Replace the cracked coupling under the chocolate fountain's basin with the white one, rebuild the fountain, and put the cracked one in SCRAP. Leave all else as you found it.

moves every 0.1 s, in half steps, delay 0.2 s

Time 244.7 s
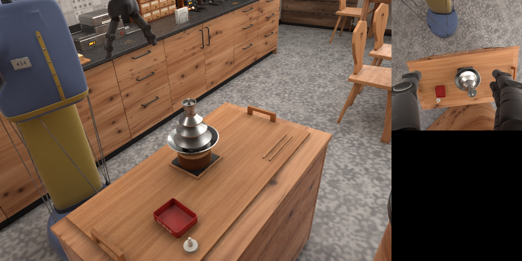C533 R432586529499600500578500563152t500408677i515590678m485590678e339481471

R499498504
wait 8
R503500501t500501500i500499500m500499500
R517512494t500509500i500491500m500491500
R536526488t500512500i500488500m500488500
R555540482t500511500i500489500m500489500
R570550475t500509499i500490499m500490499
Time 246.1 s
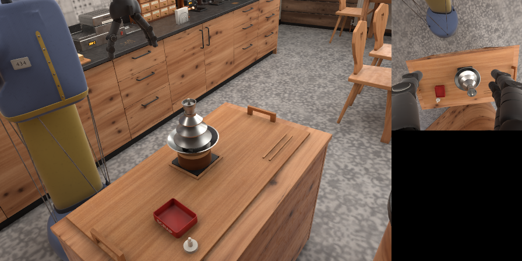C533 R434588528499600500578500563149t500413677i515585679m485585679e340482471

R575554473t500507500i500489500m500489500e552538516
R575554473t500506500i500489500m500489500e552538518
R574554475t500506500i500489500m500489500e552542516
R573554473499500496500t500507500i500489500m500489500
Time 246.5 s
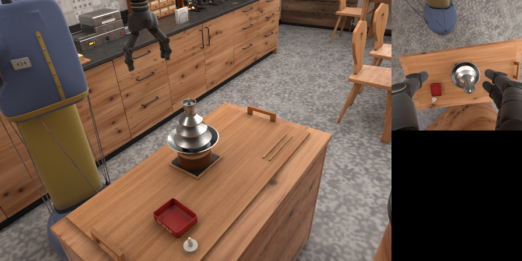C533 R450600522498600501578501563123t500425677i515571678m485571678e350489474

R573554472t500507500i500489500m500489500
R575554471t500508500i500489500m500489500
R573552473t500508500i500489500m500489500
R568550475t500509500i500488500m500488500
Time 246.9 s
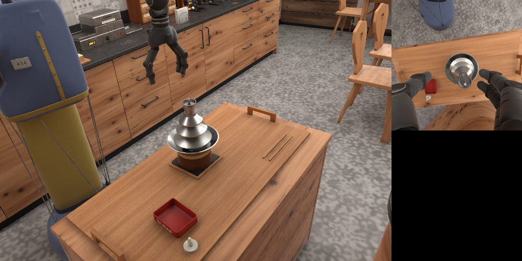C533 R466612515499600501578500563102t500433677i515558678m485558678e362499478

R552538480497500497500t500509500i500495500m500495500
R534524487t500509500i500495500m500495500
R515510495t500509500
Rt500509500
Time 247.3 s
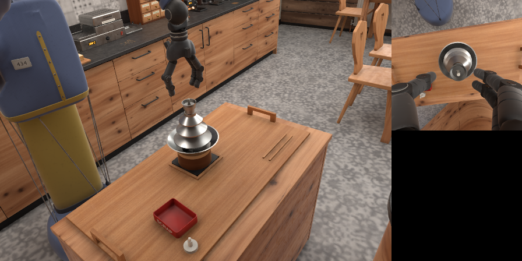C533 R480623510499600500578501563081t500443677i515547678m485547678e373510484

Rt500509499i500491499m500491499
Rt500502500i500499500m500499500
Rt500510498i500493499m500493499
Rt500499500i500504500m500504500
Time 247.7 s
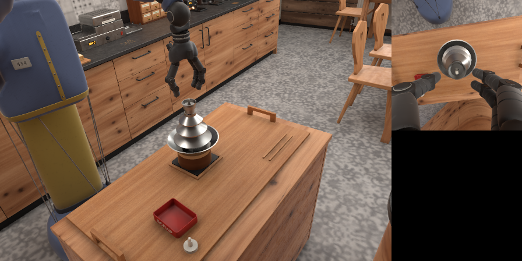C533 R481624509500600500578500563066t500454677i515542678m485542678e374511485

R496496501t500499500i500503500m500503500
R496494501
hold
hold
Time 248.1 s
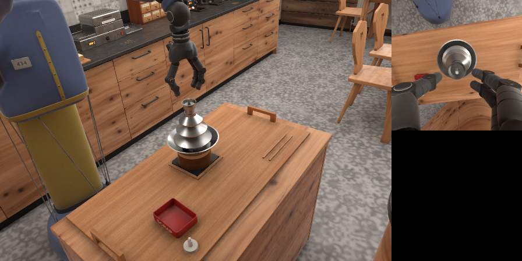C533 R481623509500600500578500563066t500455676i515543678m485543678e374511484

hold
R496498499
R492498494 B501501502
R485498488500502500500 B502502505
R482498483500504500500 B503504507
R476498478500504500500 B503505509
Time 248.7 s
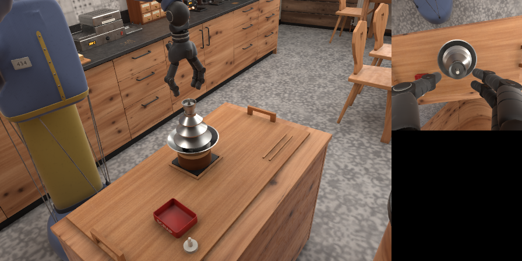C533 R481623509500600500578500563068t500454677i515544678m485544678e374511484

R473498475500504500500 B504506511
R466496469500504500500 B505507513
R462496462500506500500 B506508515
R459498459500508500500 B506509517
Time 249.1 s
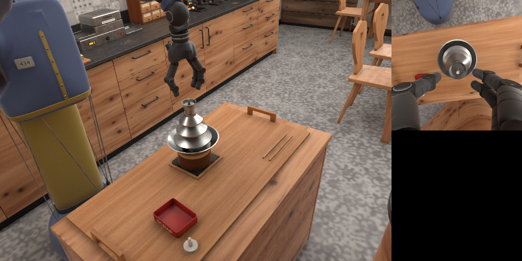C533 R481623509500600500578500563068t500454677i515544678m485544678e375510479

R456498456500508500500 B507509519
R453498453501508502500 B507510520
R449498448501508502500e461494448 B508511521
R449498448500508500500e459492446 B508512522
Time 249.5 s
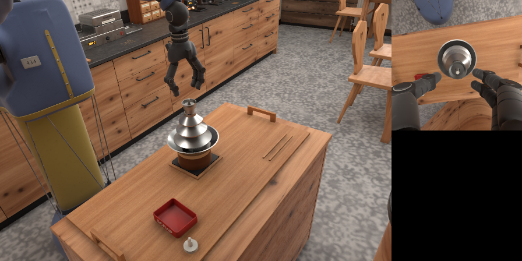C533 R480623509501600500578500562068t500454677i515544678m485544678e378508472

R446498446500508500500e458494444 B508512523
R446498444501510502500 B509512523
R445498442501510502500 B509512523
R445498442499508503500 B508512523
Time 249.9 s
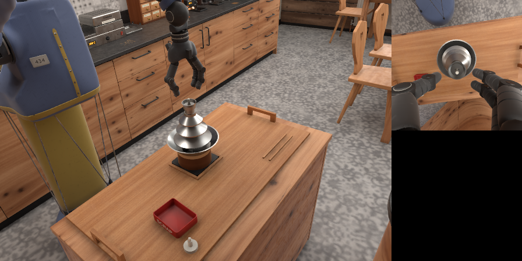C533 R481623510501600500578499563068t500454677i515544678m485544678e382506465

R446498444498508501500e456496449 B508512523
R447496448500510500500e454494450 B509512522
R448496450501510502500 B508511522
R452498451501508502500 B508511521
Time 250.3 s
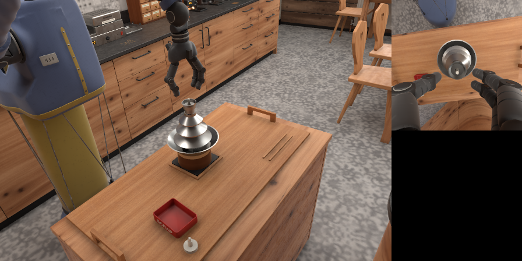C533 R481623509501600500578500563068t500454677i515544678m485544678e387505458

R455498454498508501500 B507510520
R458498457498506501500 B507509518
R460498463501506502500e467500465 B506509516
R465498465501506502500 B506508515
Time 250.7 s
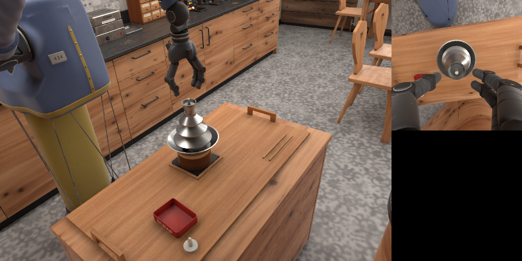C533 R481623510501600500578499563068t500454677i515544678m485544678e391505453

R470498472498506501500 B505507513
R475498477 B504506511
R479498482500502500500 B503504509
R485496486500502500500 B503503507
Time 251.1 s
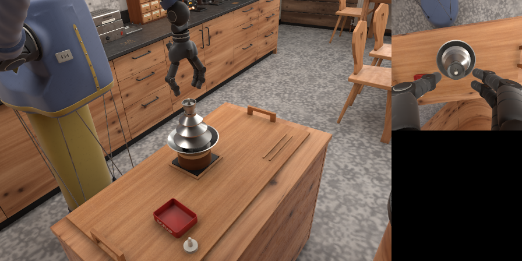C533 R481623510500600500578500563068t500454677i515544678m485544678e394504450

R489498491500502500500 B502502504
R496498499
hold
hold
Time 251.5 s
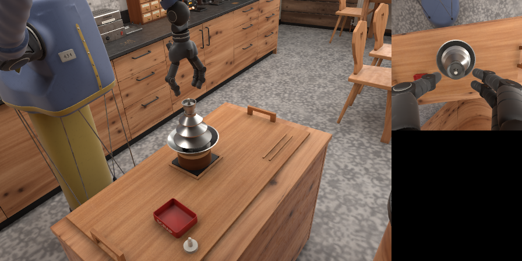C533 R481623510501600500577500563068t500454677i515544678m485544678e396505448

hold
hold
hold
hold
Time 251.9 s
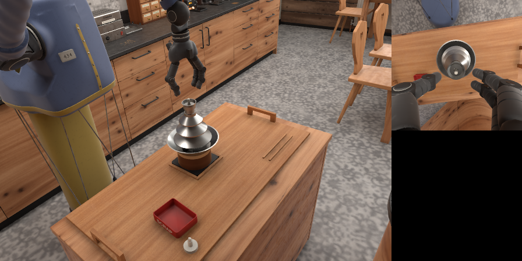C533 R481623510500600500577500563068t500454677i515544678m485544678e396505448

hold
hold
hold
R500498506
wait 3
R497512499
